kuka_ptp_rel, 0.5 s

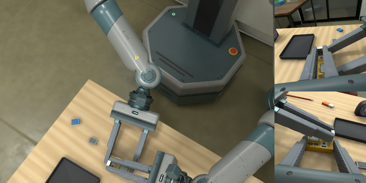R joints 97 -6 -115 74 30 -51 -81, 823 209 20, 85 30 -44, 33 -94 0, 64. L joints 76 37 -71 52 140 -61 -77, 842 202 44, 31 -88 -35, -94 -33 0, 14. Torso joints 466. Camera 915 353 846, -32 -27 -91, -64 77 0

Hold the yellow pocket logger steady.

R: PTP_REL {A1 -0.01, A2 -0.03, A3 0.00, A4 -0.05, A5 0.03, A6 0.02, A7 -0.03}
R: GRIP(54.2)
L: PTP_REL {A1 0.12, A2 -0.35, A3 0.31, A4 -0.89, A5 -0.03, A6 -0.88, A7 -0.38}
L: GRIP(0.0)
